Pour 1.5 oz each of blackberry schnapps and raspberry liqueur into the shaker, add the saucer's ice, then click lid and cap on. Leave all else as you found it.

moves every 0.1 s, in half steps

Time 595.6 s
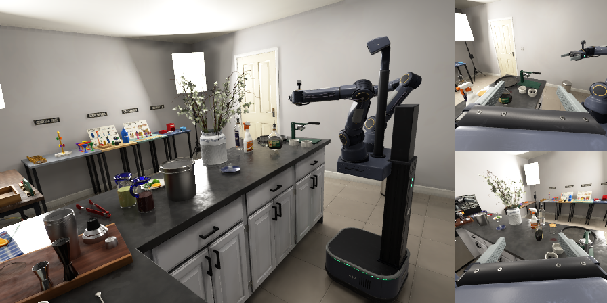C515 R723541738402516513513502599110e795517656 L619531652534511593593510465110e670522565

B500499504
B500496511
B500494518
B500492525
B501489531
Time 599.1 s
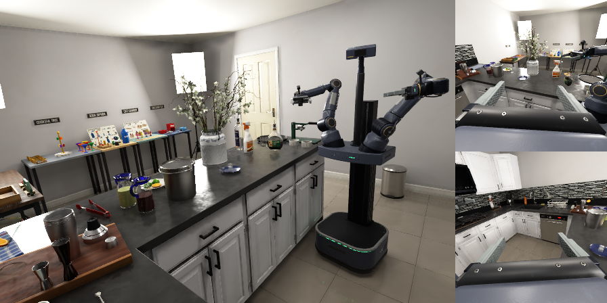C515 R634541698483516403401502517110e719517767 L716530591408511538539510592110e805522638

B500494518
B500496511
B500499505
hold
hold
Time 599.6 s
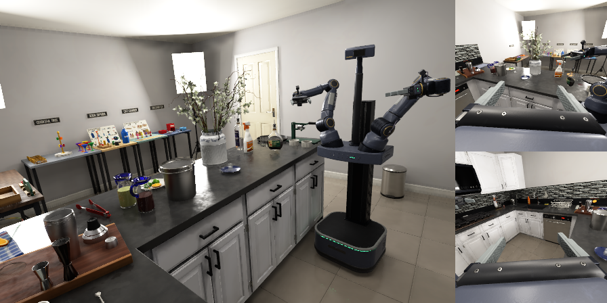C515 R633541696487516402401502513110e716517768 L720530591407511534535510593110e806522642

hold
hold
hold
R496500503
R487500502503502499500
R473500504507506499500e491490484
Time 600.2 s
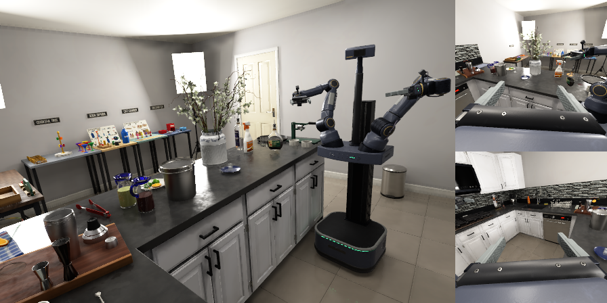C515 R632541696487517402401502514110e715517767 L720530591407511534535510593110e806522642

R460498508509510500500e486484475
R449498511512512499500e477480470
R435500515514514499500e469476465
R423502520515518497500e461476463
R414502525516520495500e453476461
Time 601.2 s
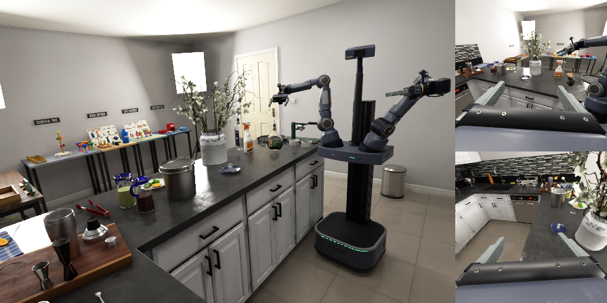C515 R588543712459544421411499546110e689507750 L720531591407511534535510593110e806522642

R389514586509526496500e420506501
R390516600507530495500e422512511
R398514611506530497500
R409514624503530499500
R422514630500530500500e445528539
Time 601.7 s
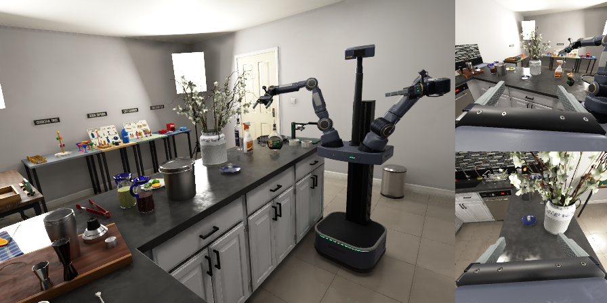C515 R559547740442551437426499567110e668511755 L719531591407511534535510593110e806522642

R434512642499532502500e454532548
R449508647499532502500e466532552
R465504638498528504500e476530550
R476502635497528505500e484530548
R487502627497526505500e492528545
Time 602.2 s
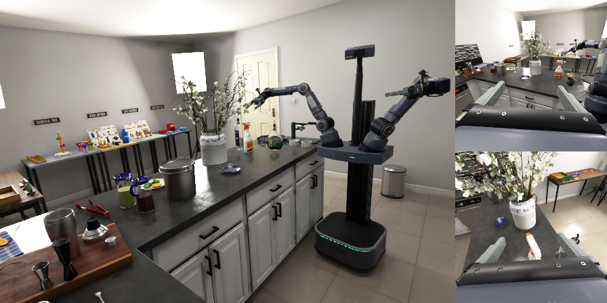C515 R547550774427550452445500583110e659520769 L719530591407511534535510593110e806522642

R497500616498524504500e496524541
R504498599498520504500e500520534
R507496576498516504500e502516526
R506498553498512504500e504512518
R504498531
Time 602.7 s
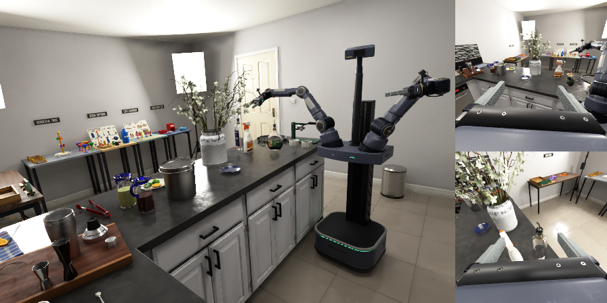C515 R547549803418546466462500593110e659525777 L719530591407511534535510593110e806522642

R503498511500502500500
R502498501500502500500
hold
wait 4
R503498499
hold
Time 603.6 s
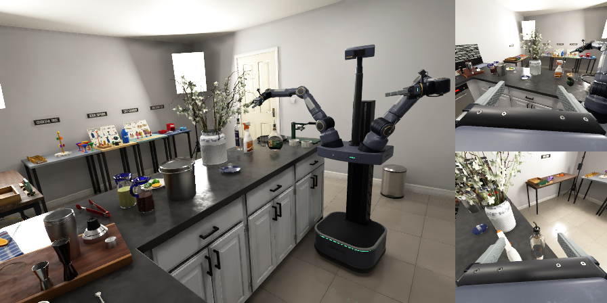C515 R547549804417545467464500593110e659525778 L719530591407511534535510593110e806522642

hold
R498510499
R493528501501498503500
R486554501500498504500
R482576504498498504500
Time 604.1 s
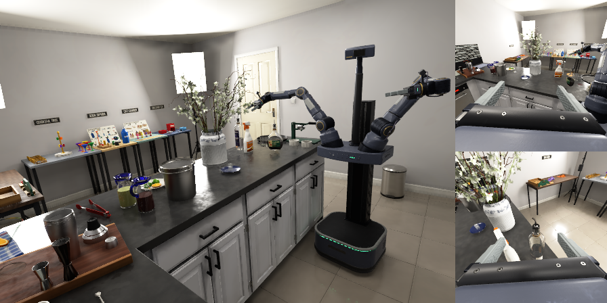C515 R544558804417544467463500593110e658527779 L719530591407511534535510593110e806522642

R478594504497496505500
R474598502497496505500
R474600502497496505500
R476600503499496506500
R477594501499498506500e481560540
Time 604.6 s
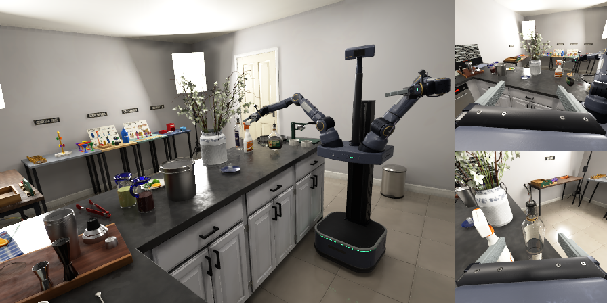C515 R538583805416539463459500591110e653540789 L719530591407511534535510593110e806522642

R476578499498498504500
R481554497
R488528493
R496510495
hold
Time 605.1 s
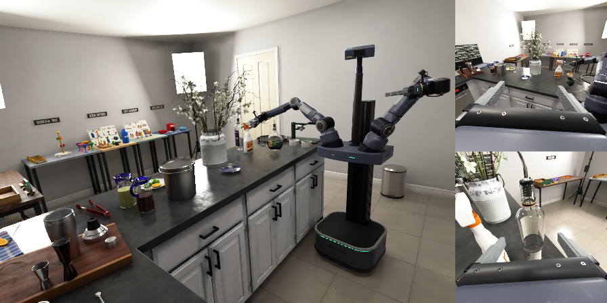C515 R533596805416538462458500591110e649549793 L719530591407511534535510593110e806522642

hold
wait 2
R493506496
R484518492
R470538484
R457552479
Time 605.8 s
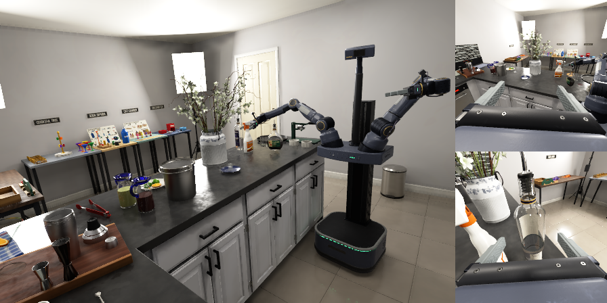C515 R529601803416538461458500591110e645553794 L719530591407511534535510593110e806522642

R449556477
R447550476499502502500
R450538476
R457524479
R468514483
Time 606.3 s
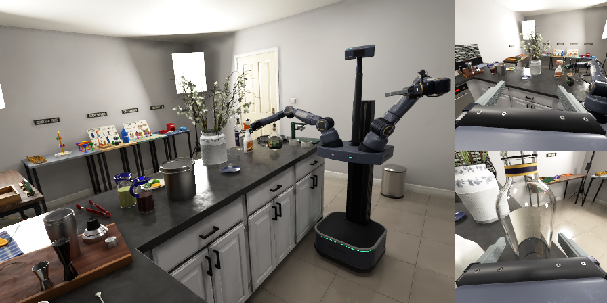C515 R516613797415537462459500591110e634567790 L719530591407511534535510593110e806522642

R481508490
R493502496
hold
hold
R503496499500500500460
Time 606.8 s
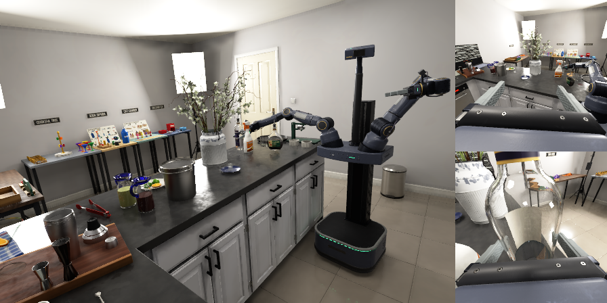C515 R512615795415537462459500591110e631569789 L719530591407511534535510593110e806522642

R503496499500500500460
R503498499500500500460
hold
R502498501500500500460
R503498499500500500460
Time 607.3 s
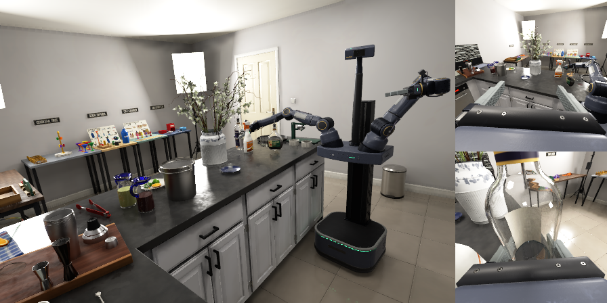C515 R512615795415537462459500591073e631569789 L719530591407511534535510593110e806522642

R503498499500500500490
R501498498500500500490
R503498499500500500490
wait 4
R503488499
R503476499
R504450502
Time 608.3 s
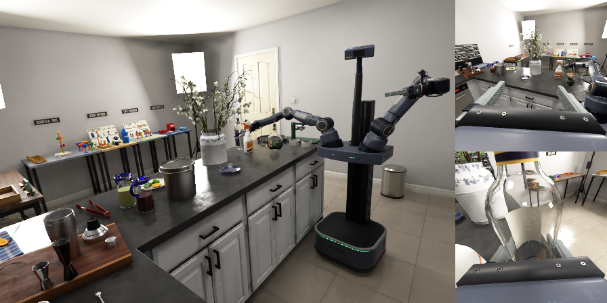C515 R512613795416538462459501591073e631568789 L719530592407511534535510593110e806522642

R508426502
R516404504502502501500
R520396504502504501500
R525388504501504503500
R528390503499504502500
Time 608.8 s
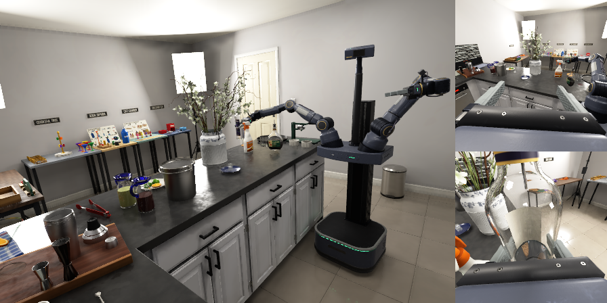C515 R516590796415537464461500592073e636553786 L719530591407511534535510593110e806522642

R528388503500506500500
R529388502502506501500
R529388502502506501500
R528388503500506500500
R529388502499504502500
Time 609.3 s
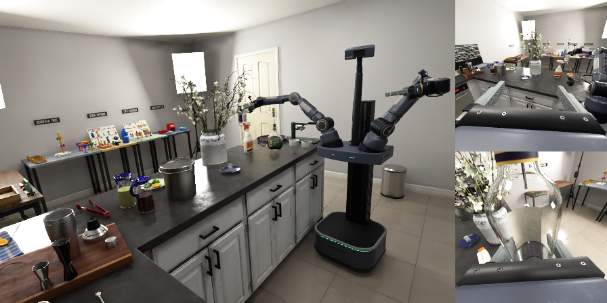C515 R523561797413538469466500594073e644537779 L719530591407511534535510593110e806522642

R529392502501504503500
R526400502502504501500
R521416502500504500500
R515442501499504502500
R510464498
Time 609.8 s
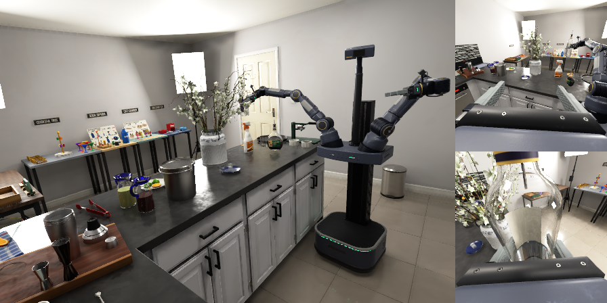C515 R529538798411537472470500595073e646531775 L719530591407511534535510593110e806522642

R507478499
hold
hold
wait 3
R505494498
hold
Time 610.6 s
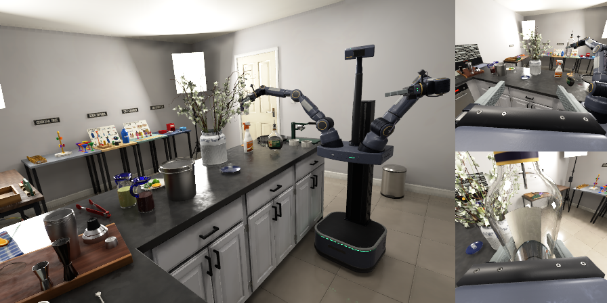C515 R529536798411537472470500595073e647531775 L719530592407511534535510593110e806522642

R507492499
hold
hold
hold
B500503500
B500511500
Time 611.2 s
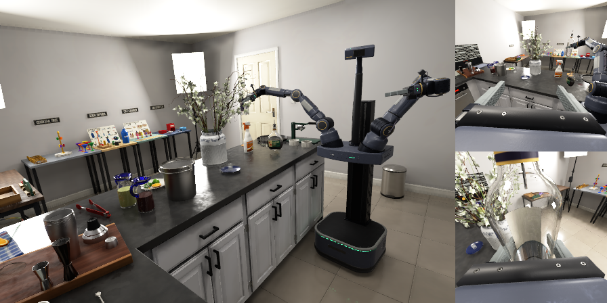C515 R529536798411537472470500595073e647531774 L719530592407511534535510593110e806522642

B500522500
B500534500
B499544500
B499553500
B499558500
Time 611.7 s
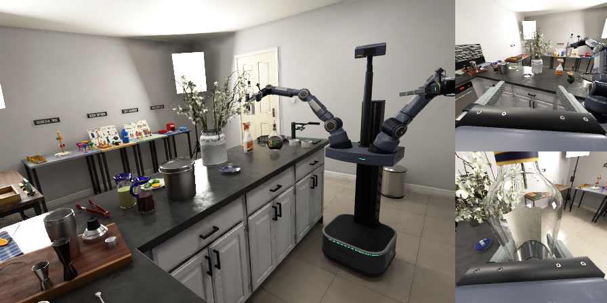C515 R541536785411537472470500595073e661530759 L731530579407511534535510593110e820522627

B500562499
B500564499
B499563500
B499562500
B499556500
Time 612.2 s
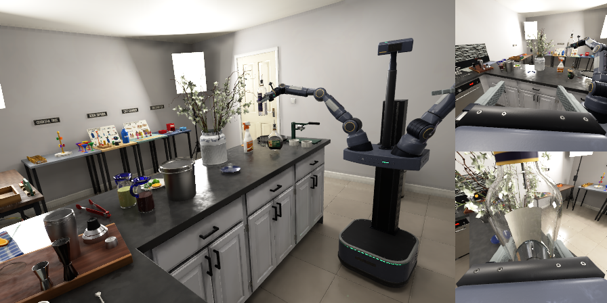C515 R567536757411537472470500595073e684531734 L756530551407511535536510593110e843522602

B500548500
B500541500
B500530499
B499518500
hold
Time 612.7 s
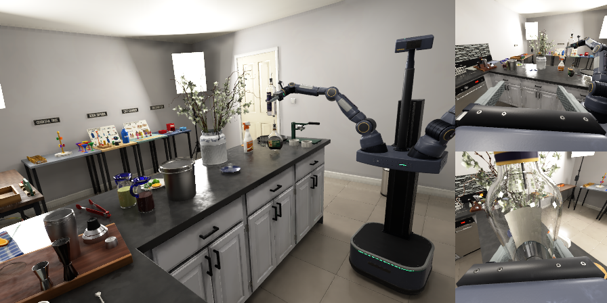C515 R580535743411537473471500596073e697531720 L769531536407511535536510593110e856522587

hold
hold
hold
hold
hold
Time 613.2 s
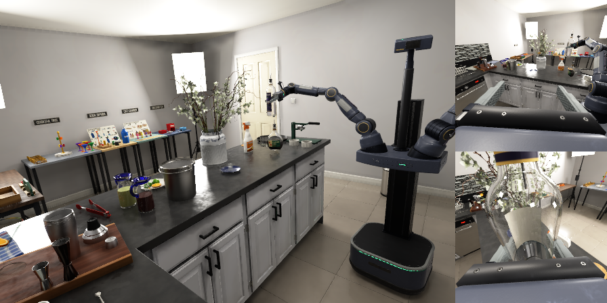C515 R580536743411537472470500595073e697531720 L769530537407511535536510593110e856522587

hold
hold
R506500485500496500500 L499504497500496500500
R507508465500492500500 L495510493501492498500
R510518438500484500500 L487518486505484496500
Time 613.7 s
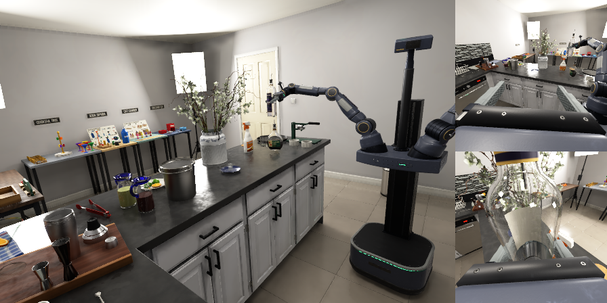C515 R580538740412537470468500595073e698530719 L768531536406511532533510594110e857522588

R514528414500478500500 L480526483506476494500
R516536402500474500500 L472532481506470492500
R517540396500472500500 L468536479507466490500
R517540396501472498500 L467538478507464490500
R517540391501470498500 L467540476507464490500
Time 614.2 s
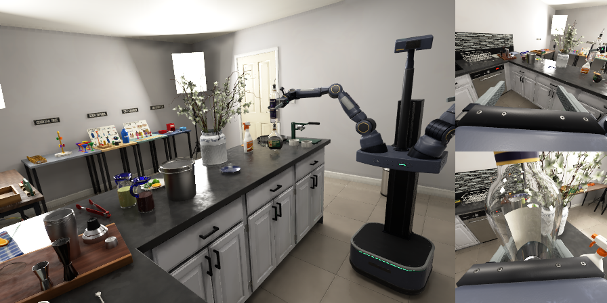C515 R582549714422537450446500584073e702525716 L759540531402518505506502600110e857521594

R517538396500472500500 L469540477507464490500
R516538393498472499500 L469540477507464490500
R516540398500472500500 L471538478505464491500
R518540398500472500500 L471538478505464491500
R519540397500472500500 L471540478507464490500
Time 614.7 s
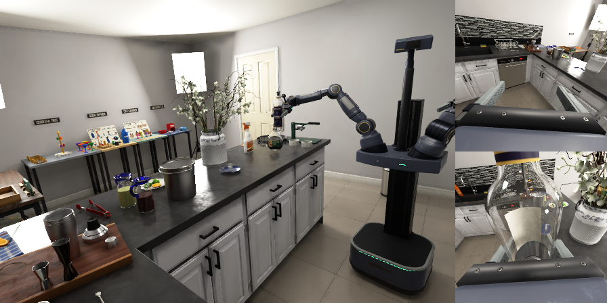C515 R586561685438537431426500567073e699526715 L750551525407527474472497596110e855519598

R517536400500474500500e476520503 L471538478507466490500
R520538398500474500500 L471540478507464490500
R525536402501476498500 L473538479506464492500
R522526424501482498500 L482530483506472494500
R520518445500488500500 L489522487505480496500
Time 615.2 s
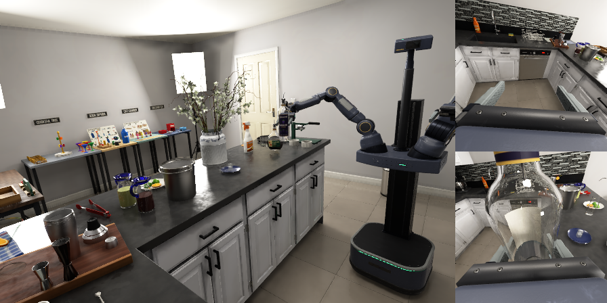C515 R590573658455537419413500549073e692531714 L741562520422537449443494582110e844514596

R519514456500492500500 L491516491503484495500
R519512456500492500500 L490516493503484495500
R517510459500494500500 L490514493502484496500
R519510465500496500500 L490514493504486497500
R521508466500496500500 L492514494504488497500
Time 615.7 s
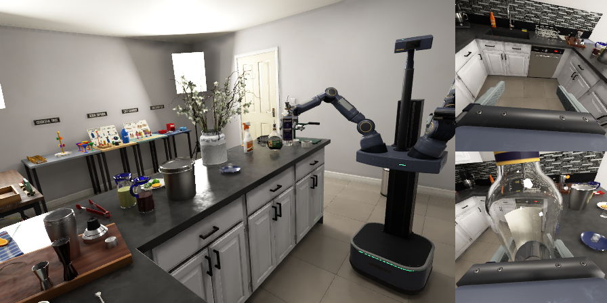C515 R594578647460537416410500543073e690532713 L738567517433542439431495572110e832508599

R521508466 L491514495502488496500
R521508466500498500500 L491512495502488496500
R521508464500498500500 L489514494503486495500e430486529
R529510459 L484518496506484494500e408488542
R533512454 L481526497506482492500e391496547
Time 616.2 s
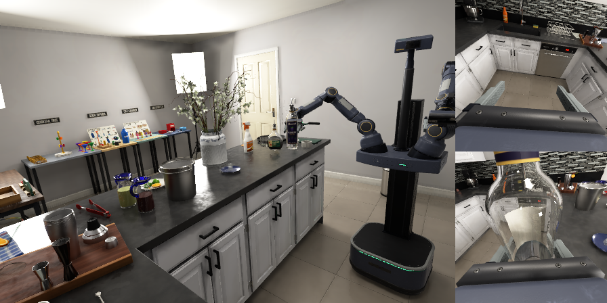C515 R599582636461537416409500542073e690531711 L734571516444547432422496562110e814505605

R536512453500502500500 L479526498506482492481e380508556
R541510452500506500500 L470528502507484490500e351526575
R549510454500510500500 L461534509510486490500e331556592
R556508455500514500500e515496510 L458538514512484486460e329582592
R548506465500514500500e509502516 L462524521510494490500e395562557
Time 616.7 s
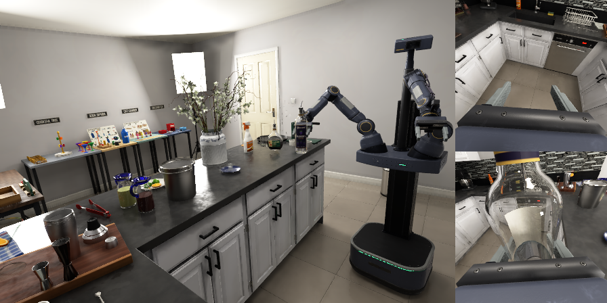C515 R610586623455537419413500549073e693529712 L724580517459557428413500549077e774516626

R545502472500512500500e505504516 L473512526508506493500e462528525
R542500472500512500500e493524530 L478504525506512497500e494506508
R545506472501510498500 L477502526506514497500e500502504
R546508473501512498500 L472502531506514497483
R555504468498518499500 L470500536507518495500
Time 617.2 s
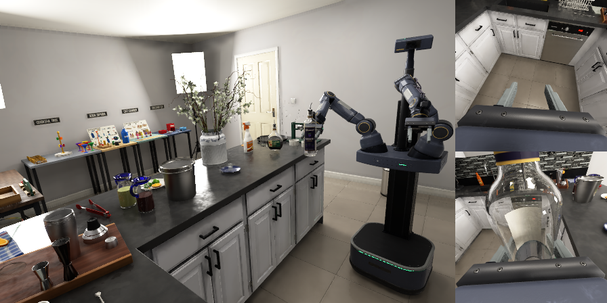C515 R619589616447539425418500558073e688543725 L716582523457563436417501556057e769520630

R562496465497522501500 L469500538507520495492
R556492462496518503500 L477500531506518497500
R543494471496512503500 L487500520505512498500
R521494486499506502500 L495498509
R509494496500502500500 L500498504
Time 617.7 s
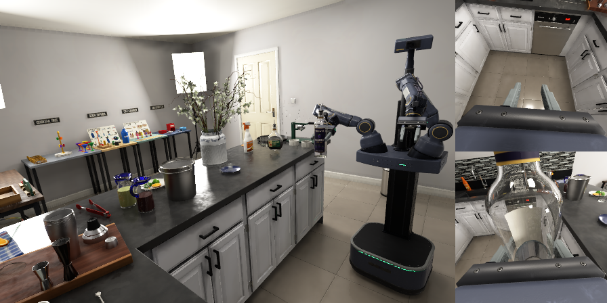C515 R632590608435537434429500570073e677561725 L709582531451568446426500567042e772518630

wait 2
R504494500
hold
L505498498
L508498498
hold
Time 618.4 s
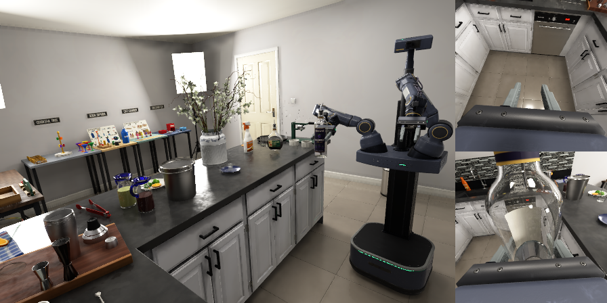C515 R632590608435537434429501570073e677560725 L709582531451568446426500567042e772518630

L504498500
hold
L503498499500502500500
hold
L504498500 B502500499
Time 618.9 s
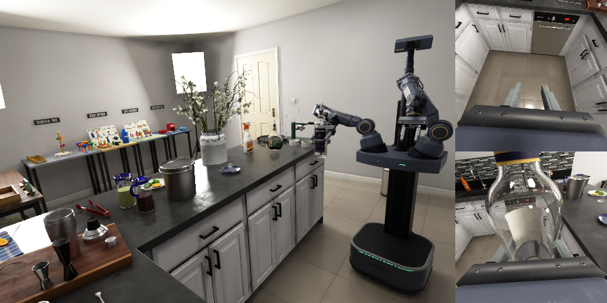C515 R632590608435537434429501570073e677560725 L710582531451568446426500568042e772518629

B506501499
B510502498
B514503497
B518503496
B522503495
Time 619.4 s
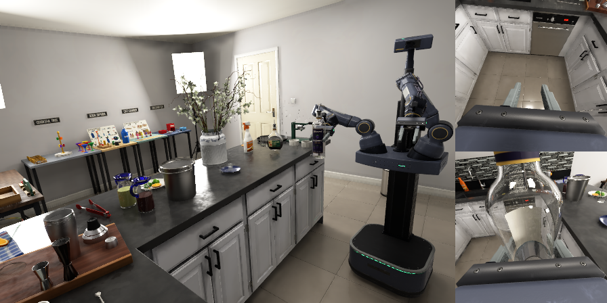C515 R627590604434537435430501571073e674560720 L704582526450568447427500568042e768518624

B525504494
B528505493
B531505493
B535506492
B539507491
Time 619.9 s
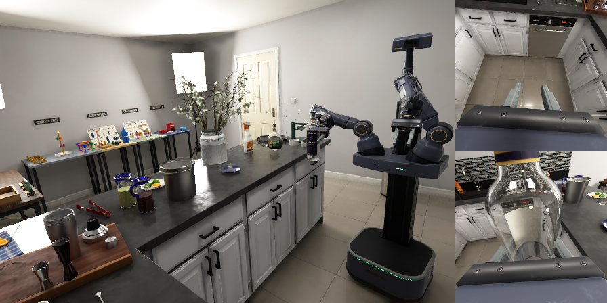C515 R616590596432537436431501573073e665560711 L691582517449568448429500570042e757518612

B542507491
B545507490
B547508489
B551509488
B553509488
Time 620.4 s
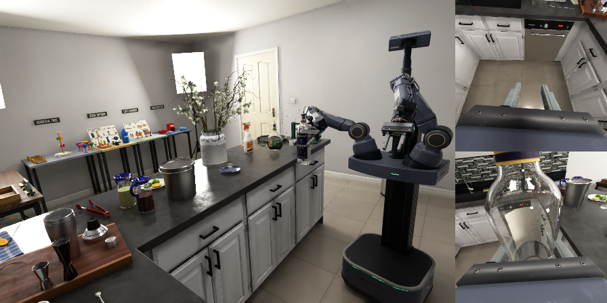C515 R595590582430537439435501576073e652560696 L667582499447568450432500573042e739518593

B556509487
B559509486
B561510486
B564510486
B564510486
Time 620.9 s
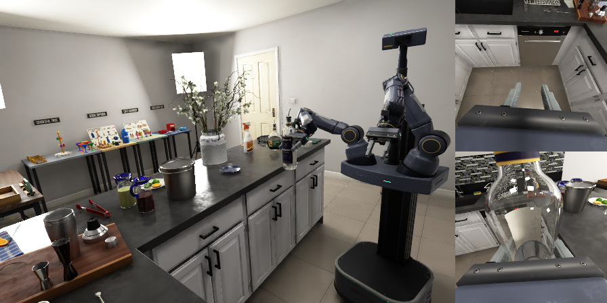C515 R573590567427537443439501579073e633560677 L640582481444568453435500576042e715518570

B566511485
B567511484
B570511484
B570511484
B571511484
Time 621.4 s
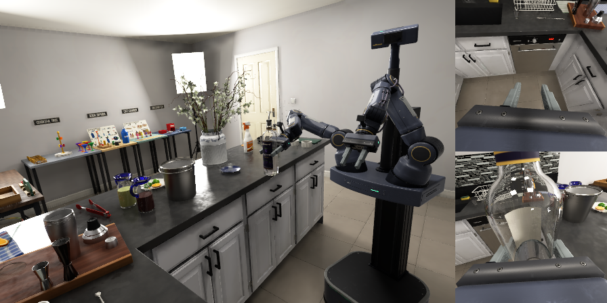C515 R544590551424537447443501582073e610560657 L606582461442568456440500580042e686518545

B572512483
B574512483
B575512483
B574512483
B574512483
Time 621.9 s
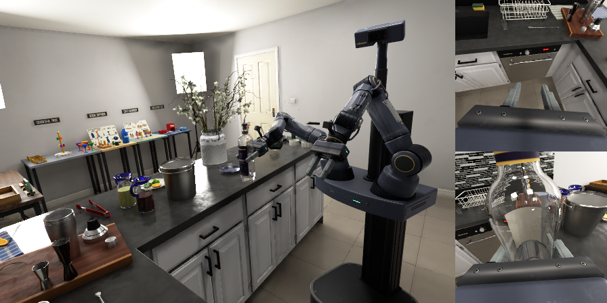C515 R508590534420537453450501586073e585560637 L564582440439568461446500584042e653518521

B574511483
B574511483
B572512483
B573512483
B571511484
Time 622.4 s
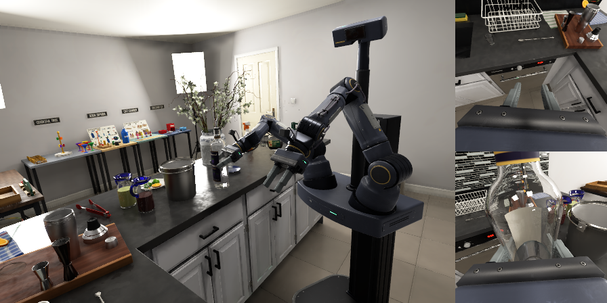C515 R478590522417537458455501589073e558560618 L528582425436568464451500587042e618518498

B571511484
B569511484
B568511485
B565511485
B565511485
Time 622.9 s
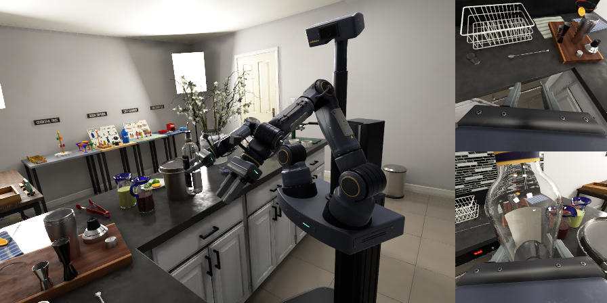C515 R446590512415537463460501592073e532560603 L490582411434568468457500590042e585518479

B562510486
B559509487
B558509486
B555509487
B553509488
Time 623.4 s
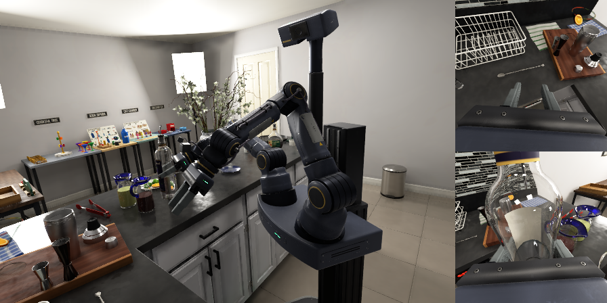C515 R416590504413537468465501594073e509560591 L454582401433568472462500592042e555518464

B550508489
B546508489
B543507490
B541507490
B537506492
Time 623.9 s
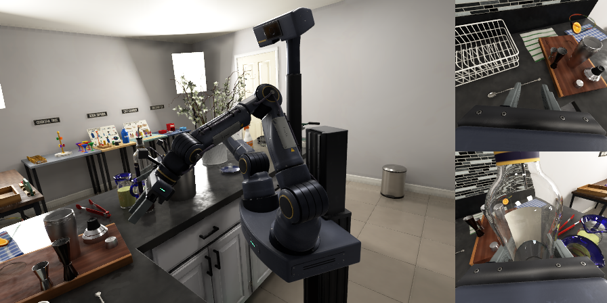C515 R396590499412537471469501595073e490560582 L431582395432568474465500594042e531518454

B535506492
B531505493
B528505494
B523504495
B520503495
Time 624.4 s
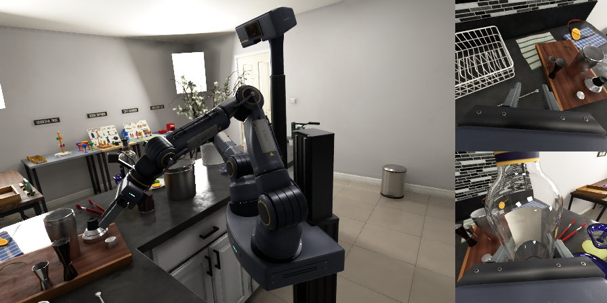C515 R381590496411537473471501596073e478560577 L412582391431568476468500595042e516518448

B516503496
B513502497
B508501498
B505501499
hold
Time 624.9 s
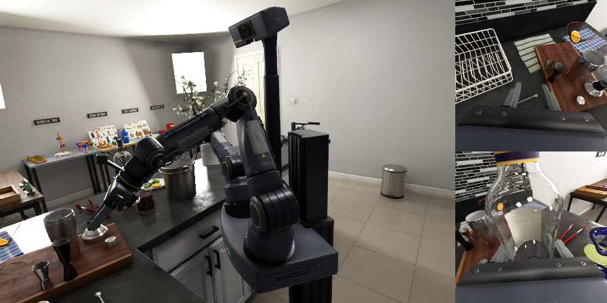C515 R377590496411537474472501596073e474560575 L407582391431568477469500595042e510518446

hold
hold
hold
hold
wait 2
L503492499501500503500
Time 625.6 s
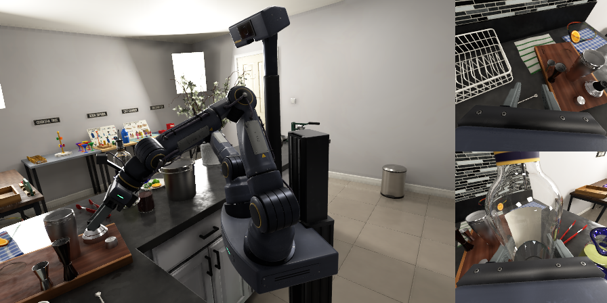C515 R377590496411537474472501596073e473560575 L407582390431568477469500595042e510518446

L500482500500502504500
L497470501500504509500
L495456504500504513500
L495444504500506518500e535480473
L495432502499506522500e541474461
